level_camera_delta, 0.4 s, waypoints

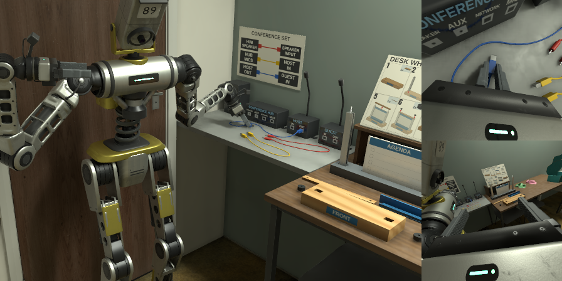R -346 283 1283, 94 7 33, 34 -4 -94, 110. L 207 719 2166, 57 82 4, 6 0 -100, 14. Base. Camera 737, 1 35 94, 100 -3 0

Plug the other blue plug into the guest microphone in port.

L516459489500500500493 B500500500
